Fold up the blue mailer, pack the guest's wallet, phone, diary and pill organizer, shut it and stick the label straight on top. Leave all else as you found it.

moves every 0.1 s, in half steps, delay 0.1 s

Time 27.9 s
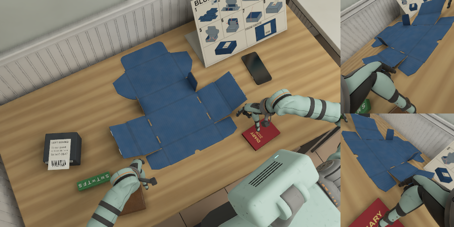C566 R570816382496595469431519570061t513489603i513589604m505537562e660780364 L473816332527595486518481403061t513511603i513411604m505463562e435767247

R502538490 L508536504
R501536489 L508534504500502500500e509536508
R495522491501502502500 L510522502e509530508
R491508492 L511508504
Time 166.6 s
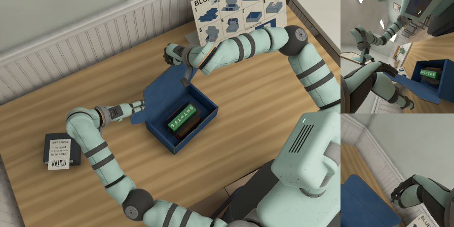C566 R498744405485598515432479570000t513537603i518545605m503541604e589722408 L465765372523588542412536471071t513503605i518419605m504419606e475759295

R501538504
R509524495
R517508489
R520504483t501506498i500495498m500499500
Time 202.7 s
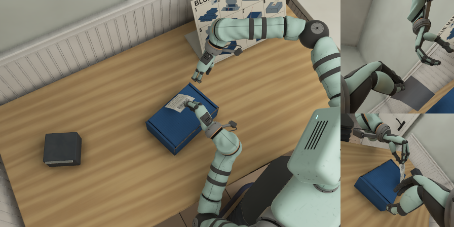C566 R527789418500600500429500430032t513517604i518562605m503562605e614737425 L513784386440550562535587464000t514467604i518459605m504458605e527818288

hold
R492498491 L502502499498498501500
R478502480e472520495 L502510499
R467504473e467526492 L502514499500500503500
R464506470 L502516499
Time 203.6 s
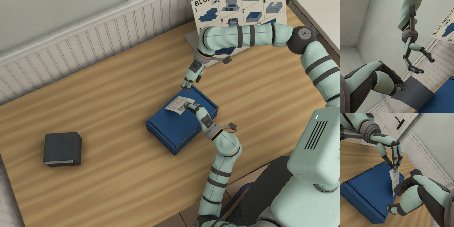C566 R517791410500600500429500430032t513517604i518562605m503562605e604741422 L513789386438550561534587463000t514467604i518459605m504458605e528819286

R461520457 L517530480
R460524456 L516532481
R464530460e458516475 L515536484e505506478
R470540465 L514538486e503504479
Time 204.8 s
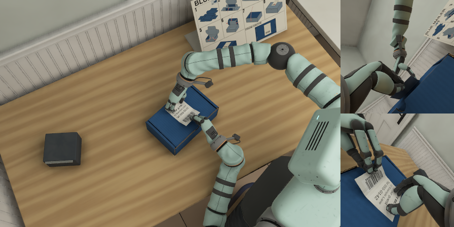C566 R503806396500600500428500430032t512517604i518562605m503562605e589750414 L518802381438550561534587463000t514467604i518459605m504458605e531822277

hold
Rm501500501
hold
L501496502
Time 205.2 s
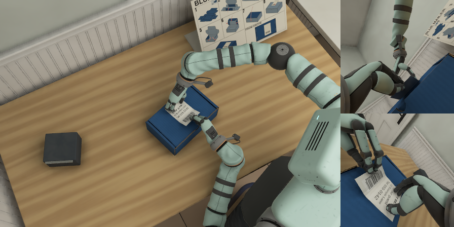C566 R502806396500600500428500430032t513517604i518562605m503562605e589750414 L518803381438550561534587463000t514467604i518459605m504458605e531822277

Ri500499500
Rm500500501
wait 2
Lt501494498i500503499m500502499
Ri500501500m500501501 Lt501500500i500501500m500501500
Rt499500501 Lt500501500i500499500m500499500
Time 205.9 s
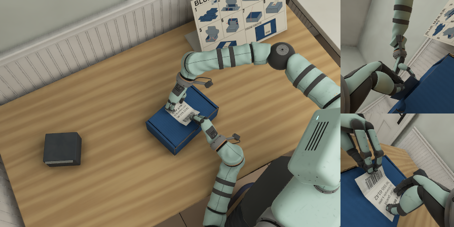C566 R502806396499600500428499430032t513517604i518561605m504561605e589750414 L518802381438550561534587463000t513467604i518458605m504458605e531822277

Lt500502500i500498500m500498500
Lt500502500i500496500m500497500
Lt500502500i500492502m500496500
Lt500507500i501486500m500491500
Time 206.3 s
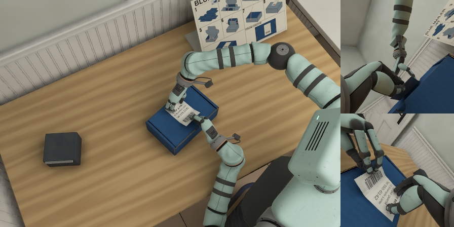C566 R502806396500600500428500430032t513517605i518562605m504562605e589750414 L518802381438550561534587463000t513470605i518459605m504456605e532822277

Rt499499500 Lt500508500i500490500
Lt500507499i500493499m500494500
Rt499498499 Lt500505499
hold
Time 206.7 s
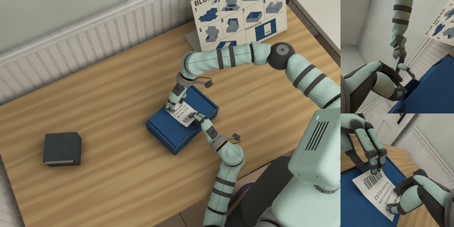C566 R502806396500600500428500430032t513517605i518562605m504562605e589750414 L518802381438550561534587463016t513477605i518449605m504448605e532822278

hold
R509506495 Lt499500500
R517506486 Lt500499500
R524506479m500502501 L500498500t499498500
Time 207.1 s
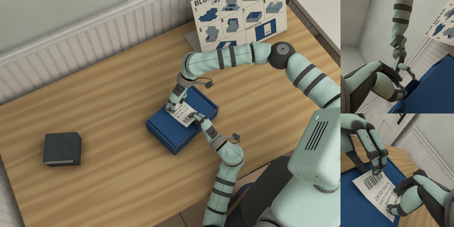C566 R503806396499600500428499430033t511516604i518562605m503561605e590750414 L518802382438550561534587463020t513480604i518447606m504448605e531822278

R526506475t502500501 L498496501t500497500
R525506476 L498496501
R523506478 L498498501
R520508483t501501500m500502501 L498498501t500498501
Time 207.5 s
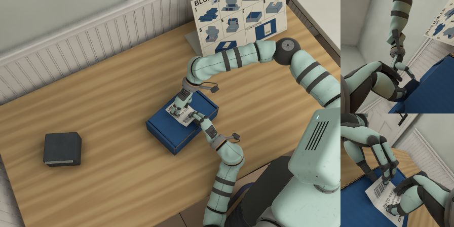C566 R508806391499600500428499430033t511516605i518562605m503562605e594748417 L518802382438550561534587463017t513477604i518447606m504448605e531822278

R512510490t503501500
L502498499
R505510496t504501500 L505498496t500499500
Rt505501500 L506498492t500498500
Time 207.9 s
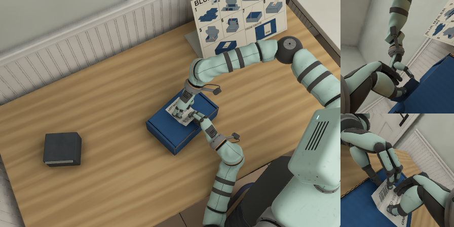C566 R509806389499600500428499430033t510516604i518562605m503562605e595748418 L518802382438550561534587463016t513476605i518447606m504448605e531822278

L509496489
Rt506501500m501502501 L511496488
L511496488
L513496484
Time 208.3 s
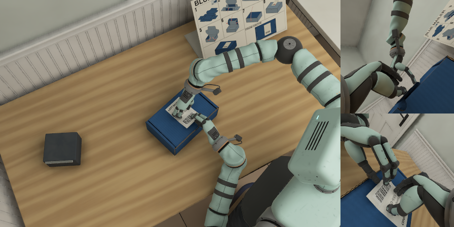C566 R509806389499600500428499430033t512517604i518562605m503562605e595748418 L520802380439550561534587463014t513474605i518447606m504448605e533823277

L516494481
L519494479
Rt503501501 L521494472e504504483
L507488462
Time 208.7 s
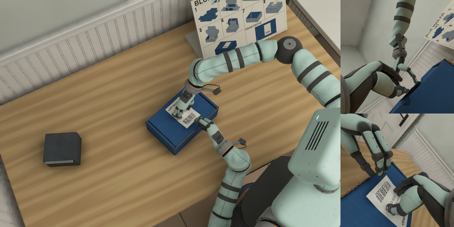C566 R509806389499600500428499430033t513517604i518562605m503562605e595748418 L523802376438550561534587463014t513474605i518447606m504448605e535824274

L484480453
L476482460
L487490482
Rt503500500
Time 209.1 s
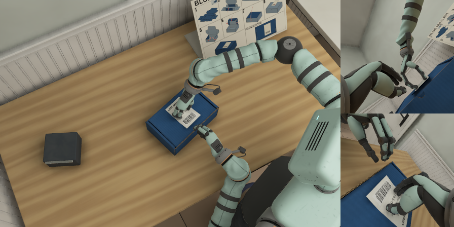C566 R509806389499600500428500430032t513517605i518562605m503562605e595748418 L522799368439550561534587463014t513474605i518447606m504448605e533824266

hold
hold
R505506496 L482488494
R508504494 L465478490
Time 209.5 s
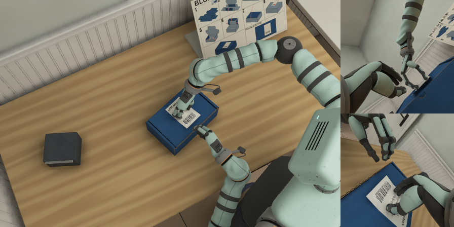C566 R509806389499600500429500430032t513517605i518562605m504562605e595748418 L521798367439550561534587463014t513474605i518447606m504448605e533824266

R514504488t502500500 L461474491e469488497
R520504480e508492504 L461474491e469486497
R523504478 L464474491e472488495
R523504481 L464476491e472488495
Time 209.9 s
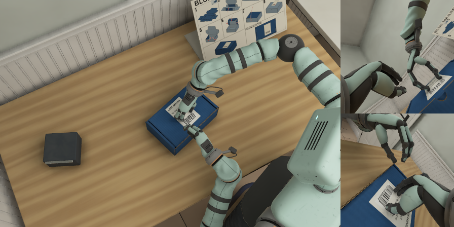C566 R512806386499600500428500430032t514517605i518562605m504562605e596746419 L512793366439550561534587463014t513474605i518447606m504448605e527822265

R520506483t500499500 L463476490e472486495
R515506484 L461474491
R511508488 L461476491
R508510494 L464478491
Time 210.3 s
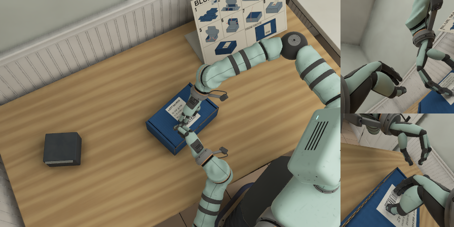C566 R515807383499600500428499430033t513517604i518562605m504562605e598744420 L504789364439550561534587463014t513474605i518447606m504448605e521819263

Rm501501502 L479484494
hold
hold
hold
R518466511t502498500i500503500m500506501 Lt500502500i500498500m500498500
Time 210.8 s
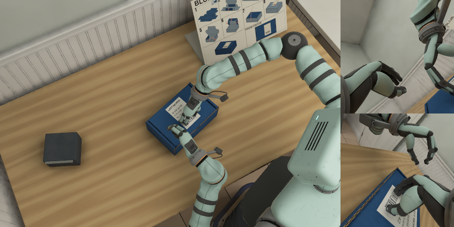C566 R515807383499600500428499430033t512516604i518562605m504561605e598744420 L499786363439550561534587463014t513474605i518447606m504448605e518817262

R532424525t502491500i500509500m501513501 Lt500508500i500493500m500492500
R547416544t500486500i500514500m500515499 Lt500513500i500488500m500487500
R562430560t499483500i500517500m500515499e566468523 Lt500517500i500484500m500484500
R568442571t499482499i500517499m499515499e572472520 Lt500518500i500482500m500482500
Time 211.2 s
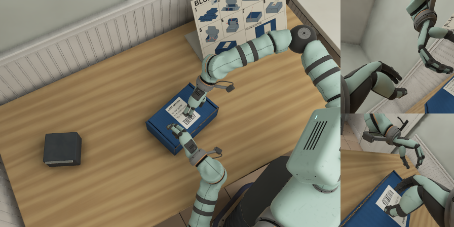C566 R521795389499600500428500430049t514509605i518570605m504572606e606738423 L499786363439550561534587463026t513480605i518441606m504441605e518817262

R571450574t499485498i500512499m499514499 Lt500519500i500482500m500482500
R572454575i500509498 Lt500519499i500484500m500481500
R567456569 Lt500515498i500486498m500485499
R541472542m500501500
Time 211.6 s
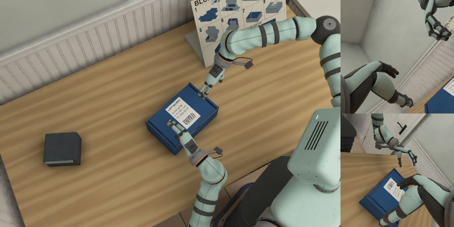C566 R536784405499600500428499430081t513491603i518588604m503589605e624733427 L499786363439550561534587463071t513502605i518419606m504419606e518817262

R514488514i500501500
R503496500
hold
hold
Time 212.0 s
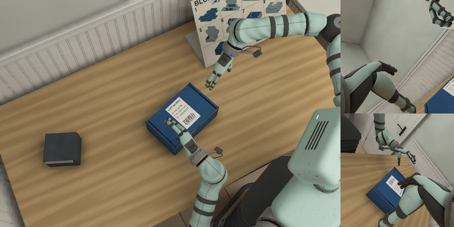C566 R541781411500600500429500430081t513489603i518591604m503590605e629732427 L499786363438550561534587463081t513511603i518411604m504410605e518817262

hold
hold
hold
R502496499
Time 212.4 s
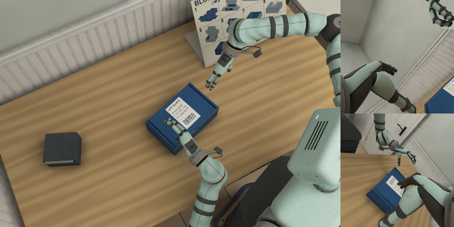C566 R541781410500600500429500430081t513489603i518590604m503590605e629732427 L499786363438550561534587463081t513511603i518411604m504410605e518817262

hold
hold
hold
hold
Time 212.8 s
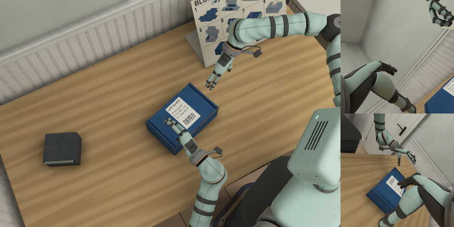C566 R541780411500600500429500430081t513489603i518590604m503590605e629732427 L499786363438550561534587463081t513511603i518411604m504410605e518817262

hold
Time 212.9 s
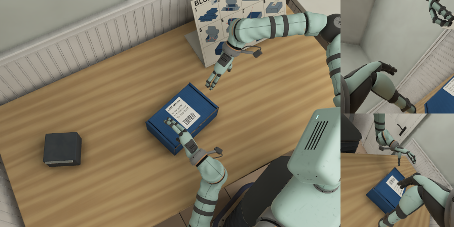C566 R541780411500600500429500430081t513489603i518590604m503590605e629732427 L499786363438550561534587463081t513511603i518411604m504410605e518817262

hold
hold
hold
hold
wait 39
done
